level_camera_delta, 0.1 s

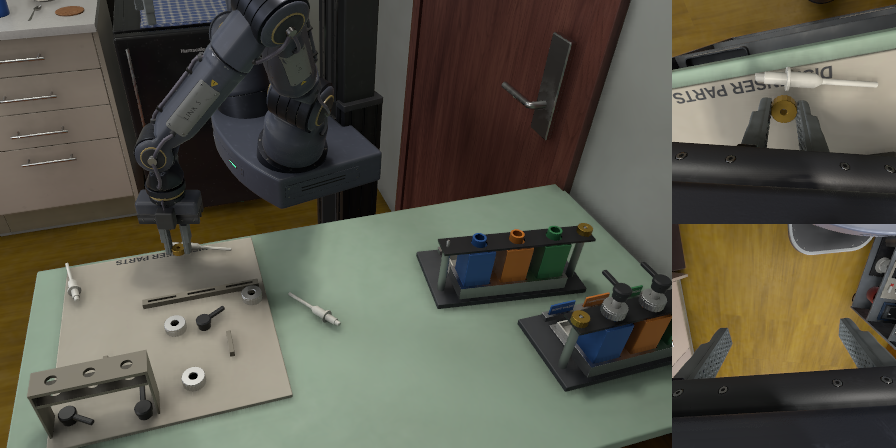R -463 470 1425, 0 100 0, 47 0 -88, 110. L -302 734 854, 0 100 0, 100 0 1, 25. Base. Camera 775, 0 62 78, 100 -1 0

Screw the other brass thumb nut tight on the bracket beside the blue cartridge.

R500500500500500500500 L536484489500487500495 B500500500
